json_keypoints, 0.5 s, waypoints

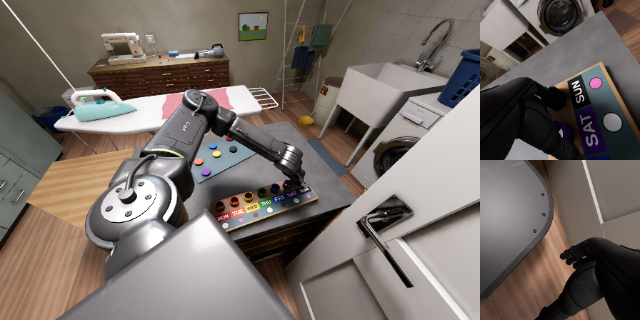R 42 -261 355, -49 -8 -87, 87 -2 -49, 81, tips 13 -10 103, 18 89 104, 3 90 105, -11 90 102, -24 88 86. L 503 191 826, -14 0 -99, -99 6 14, 55, tips 12 7 104, 13 -85 105, 5 -37 62, -8 -34 55, -18 -33 50. Base. Head 48 47. Camera 106 60 1363, 46 51 -73, 74 -67 0
{"right": {"points": [99.9, -250.8, 459.0, -2.4, -259.6, 379.1, 85.5, -261.9, 330.2], "thumb": [12.5, -10.4, 103.3], "index": [17.7, 89.0, 104.3], "middle": [3.3, 89.7, 105.3], "ring": [-10.5, 90.0, 102.2], "little": [-23.7, 87.9, 85.7]}, "left": {"points": [519.7, 190.3, 945.1, 466.0, 193.1, 831.4, 540.2, 188.3, 821.1], "thumb": [12.5, 6.6, 104.4], "index": [12.6, -85.4, 104.9], "middle": [5.4, -36.9, 62.1], "ring": [-8.0, -34.0, 55.2], "little": [-18.1, -32.7, 49.5]}, "base": [0.0, 0.0, 0.000], "head": [0.840, 0.817]}

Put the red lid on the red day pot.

{"right": {"points": [99.8, -251.1, 459.0, -2.4, -259.9, 378.9, 85.6, -262.2, 330.1], "thumb": [12.5, -10.3, 103.3], "index": [17.8, 89.0, 104.3], "ring": [-10.6, 89.9, 102.2]}, "left": {"points": [526.3, 195.1, 978.8, 472.7, 197.8, 865.2, 546.4, 193.1, 854.8], "thumb": [12.4, 6.1, 104.9], "index": [12.6, -86.1, 105.1], "middle": [5.4, -37.0, 61.7], "ring": [-8.0, -34.0, 55.3], "little": [-17.9, -32.7, 48.8]}}
